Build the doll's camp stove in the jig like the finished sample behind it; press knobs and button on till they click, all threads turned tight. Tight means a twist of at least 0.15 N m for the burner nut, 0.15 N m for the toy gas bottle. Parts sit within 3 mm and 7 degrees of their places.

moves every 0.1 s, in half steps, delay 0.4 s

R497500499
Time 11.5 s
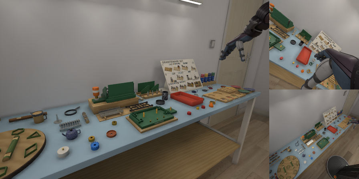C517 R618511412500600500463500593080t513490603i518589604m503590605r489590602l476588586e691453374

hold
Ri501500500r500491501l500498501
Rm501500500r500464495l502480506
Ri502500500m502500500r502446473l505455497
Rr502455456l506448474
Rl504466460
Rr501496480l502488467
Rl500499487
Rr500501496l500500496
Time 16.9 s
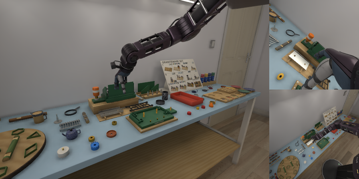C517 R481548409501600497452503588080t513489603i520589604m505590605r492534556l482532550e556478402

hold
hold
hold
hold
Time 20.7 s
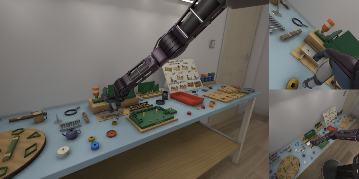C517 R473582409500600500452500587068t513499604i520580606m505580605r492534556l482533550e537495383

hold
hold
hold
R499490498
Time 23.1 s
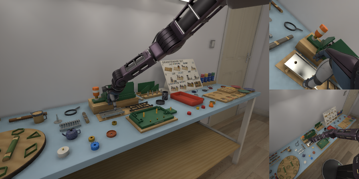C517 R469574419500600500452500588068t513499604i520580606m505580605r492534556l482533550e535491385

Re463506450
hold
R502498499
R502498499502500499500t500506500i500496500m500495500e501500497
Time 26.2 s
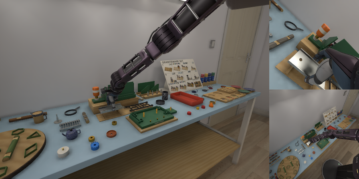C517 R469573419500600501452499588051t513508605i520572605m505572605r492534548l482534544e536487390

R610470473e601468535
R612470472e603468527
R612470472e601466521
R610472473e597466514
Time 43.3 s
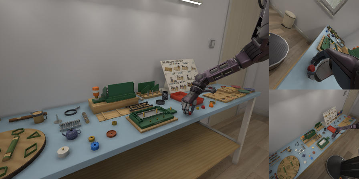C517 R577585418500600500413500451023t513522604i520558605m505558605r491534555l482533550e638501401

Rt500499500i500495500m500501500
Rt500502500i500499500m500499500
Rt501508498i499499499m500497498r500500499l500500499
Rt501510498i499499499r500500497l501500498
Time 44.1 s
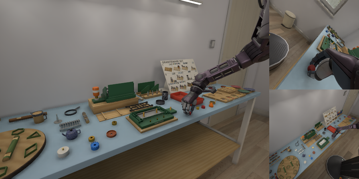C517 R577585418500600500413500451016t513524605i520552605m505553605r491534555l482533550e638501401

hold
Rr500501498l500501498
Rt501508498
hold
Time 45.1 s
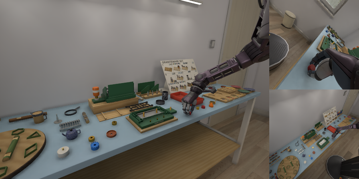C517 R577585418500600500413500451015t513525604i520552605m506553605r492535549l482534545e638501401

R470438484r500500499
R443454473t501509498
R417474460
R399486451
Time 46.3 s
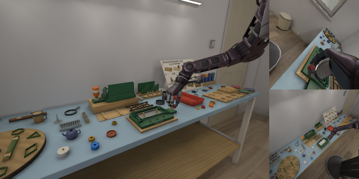C517 R546569403500600500413500451015t513525605i520552605m506553605r492536548l481535543e624506405

R429522464
R454520475
R479514487
hold
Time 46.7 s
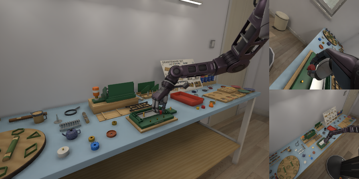C517 R527572394500600500413500451015t513525605i520552605m506553605r492536548l481535543e608515400

R501502497
hold
hold
hold
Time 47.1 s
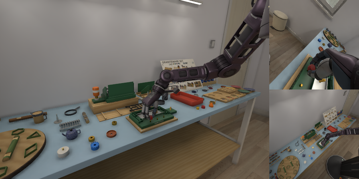C517 R519575390501600500413500450015t513525605i520552605m506553605r492536548l481535543e601517398

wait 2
R500502500
R501504502502500499500
R501510502
R501514502
R500514500
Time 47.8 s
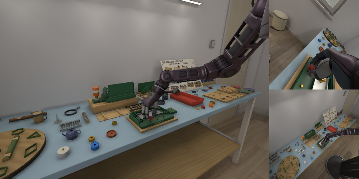C517 R519576390500600500413500450015t513525605i520552605m506553605r492536548l481535543e602518397

R502512499
hold
hold
R499500498
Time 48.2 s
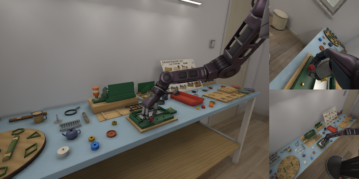C517 R519578390501600500413501450015t513525605i520552605m506553605r492536548l481535543e601518397

hold
hold
Rt500505499i500498500m500498500
Rt500501500i500499500m500499500
Rt500498500i500502500m500502500
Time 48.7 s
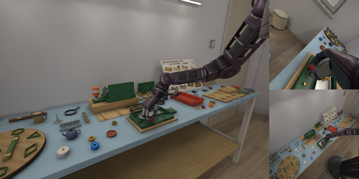C517 R519579390501600500413501450015t513525605i520552605m506553605r492536548l481535543e601518397

Rt500496500i500504500m500504500
Rt500495500i500507500m500506500r500500501l500500501
Rr500499504l500499503
Ri500503500r500499503
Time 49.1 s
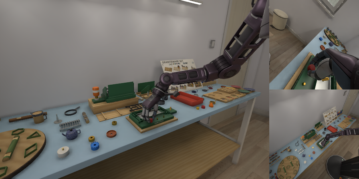C517 R519579390501600500413501450016t513524605i520553606m506554606r492536548l481535543e601518397

Rt499500500m499500500r500499505l501499505
Rr500499504
Rr500499504l501499503
R502494499r500500502l500500501
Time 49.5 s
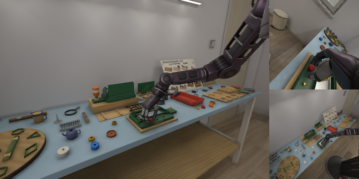C517 R519579390501600500413501450027t513519605i520559606m506559606r492535550l481534545e601518397

R503482501r500500501l500500501
R516470509
R536460521500496500500
R564464537500494500500
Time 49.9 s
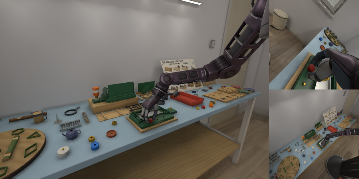C517 R519579390501600500413501450027t512520605i520559606m505559606r492534555l482533549e601518397

R585472551500492500500
R598480559499490498500
R603482563500490500500
R604486564500490500500
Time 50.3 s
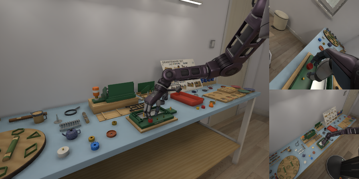C517 R523573393501600500414501449026t512520605i520559606m505559606r492534555l482533550e604516399

R605488562500490500500
R606492563500490500500
R606494563500490500500
R603500563499490498500
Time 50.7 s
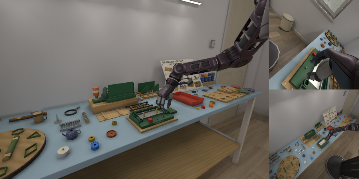C517 R542569404501600500417501444026t512520605i520559606m505559606r492534555l482533550e619507406

R603502563499490498500
R603504563500490500500
R606504563502490499500
R605500562502490499500
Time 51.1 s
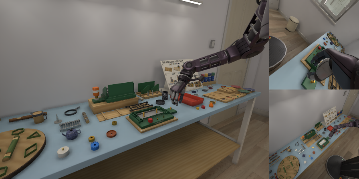C517 R564568418500600500422500438026t512520605i520559606m505559606r492534555l482533550e633495409

R598494559502490499500
R581486549500492500500
R557480534500494500500
R532480519
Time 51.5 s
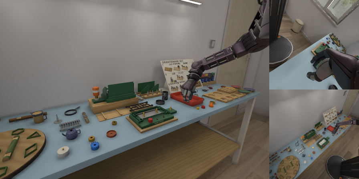C517 R581569429500600500425500434026t512520605i520559606m505559606r492534555l482533550e638491409

R512488507
hold
hold
hold
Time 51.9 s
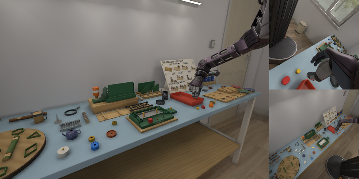C517 R596566438499600500428499430026t512520605i520559606m505559606r492534555l482533550e641486410

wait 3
R501510497
R501522497
R499536496
R498544497
R496538498
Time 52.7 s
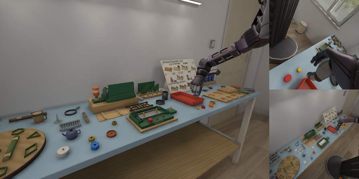C517 R596565438500600500428500430026t512520605i520559606m505559606r492534555l482533550e641486410

R498528497
R499512498
hold
hold
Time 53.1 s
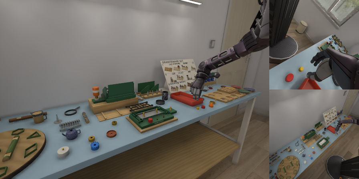C517 R596571438500600500428500430026t512520605i520559606m505559606r492534555l482533550e638491409

hold
hold
hold
hold
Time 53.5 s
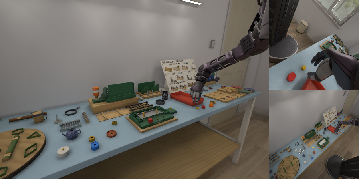C517 R596575438500600500428500430026t512520605i520559606m505559606r492534555l482533550e636494408

R501506494
R502514489
R503524483
R503532483
R503536486
R502534492
R499526496
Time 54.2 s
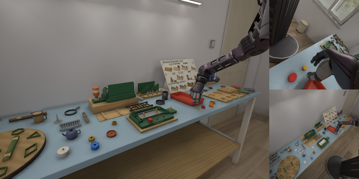C517 R597576437500600500428500430026t512520605i520559606m505559606r492534555l482533550e636495408

R499518498
R499510498
hold
hold
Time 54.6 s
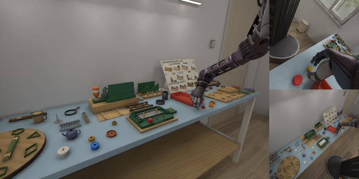C517 R597583435500600500428500430026t512520605i520559606m505559606r492534555l482533550e634499406

Rt500506500i499494500m500494500
hold
Rt500506500i500494500m500494500
Rt500506500i500494500m500494500
Rt500506500i500494500m500494500
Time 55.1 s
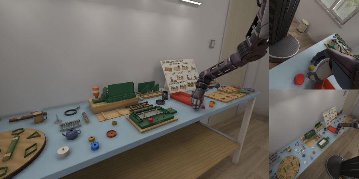C517 R597585435500600500428500430026t512520605i520559606m505559606r492534555l482533550e632501405

Rt500506500i500493500m500494500
Rt500501499i500498499
Rt501507497i499496498m500497498
Rt501513496i499495498m500496497r500500498l500500498
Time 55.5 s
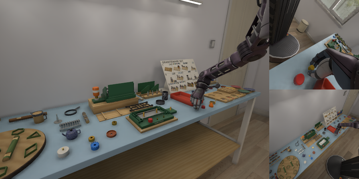C517 R597585435500600500428500430013t512526605i520552606m505552606r492534555l482533550e632501405

Rl501500498
Rr500500497
Rt501510497i498494498l501500498
Rm500495498r500500498
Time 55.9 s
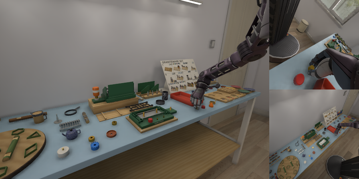C517 R597585435500600500428500430009t512527605i520549606m505548606r492534555l482533550e632501405

Rr500500498l500500498
hold
Rr500500498l500500498
hold
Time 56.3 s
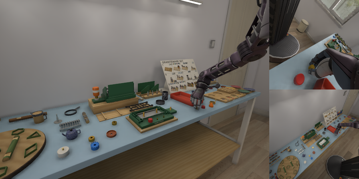C517 R597585435500600500428500430007t512529605i520550606m505549606r492534552l483533547e632501405

Rr500500498l500501498
R499494498
R499488498
R499472498r500501499l500501499
R499452498e531458513
R495434496
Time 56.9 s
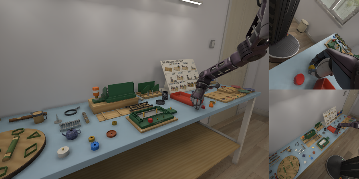C517 R597585435500600500428500430007t512529605i520550606m505549606r492534549l482533545e632501405

R487426492500504500500
R467436479500514500500r499501499
R439458464500526500500
R415478449498536501500
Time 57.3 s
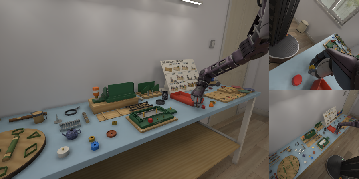C517 R597580435500600500428500430007t512529605i520550606m505549606r492534548l482535543e636497406

R398490443498542501500
R393496439500546500500
R391498439500548500500
R390498437500548500500
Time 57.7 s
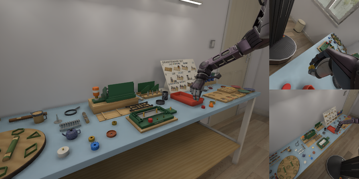C517 R592569432500600501423501436007t512529605i520550606m505549606r491535547l482535543e643486408

R390498437498546501500
R388500436499546503500
R390506437499546503500
R391512439501548502500
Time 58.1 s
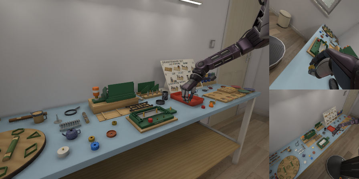C517 R573568421501600500408501460007t512529605i520550606m505549606r491535547l482535543e642486409

R393518442500548500500
R398522443500546500500
R407526449502540499500
R429526459503532501500
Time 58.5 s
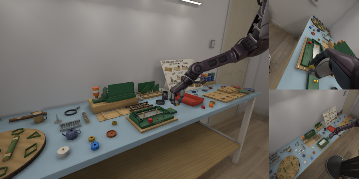C517 R553568409500600500401500488007t512529605i520550606m505549606r491535547l482535543e636497406

R455526473502520499500
R479518487501510502500
hold
R499502498
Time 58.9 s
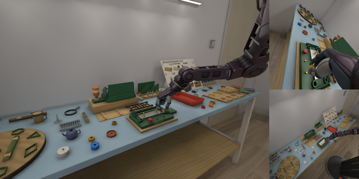C517 R534572399500600499401500517007t512529605i520550606m505549606r491535547l482535543e623518391

hold
hold
hold
hold
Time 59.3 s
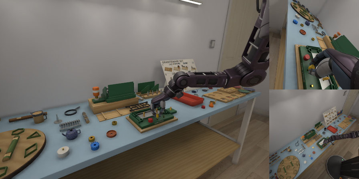C517 R528576395500600500404500527007t512529605i520550606m505549606r491535547l482535543e617524384

hold
R501502497
R502504499
R502510499
R502514499
R501516497
R501512497
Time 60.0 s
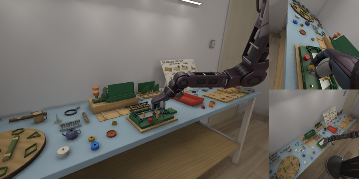C517 R528576395500600500404500526007t512529605i520550606m505549606r491535547l482535543e617524384

hold
hold
hold
Rt500507498i500495499m500497499r500501500
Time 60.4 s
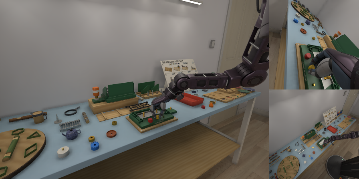C517 R529578395500600500404500526007t512529605i520550606m505549606r491535547l482535543e617524383

Rt500502499i500498499m500499499r500501500
Rt500499500i500501500m500501500r500499500
Rt500497500i499503500m500503500r500499500
Rt500495500i500505500m500505500
